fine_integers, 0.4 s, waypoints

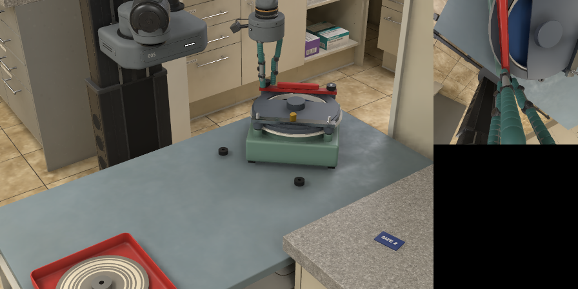R 382 228 151, 0 0 -100, 100 -6 0, 25. Base. Camera 1741 -799 993, -72 45 -53, 55 84 -3
38201,22771,15097,22860,21522,-4,2550,0,0,0

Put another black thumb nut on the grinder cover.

38066,22761,14992,30293,8226,-13,2093,-1,0,0
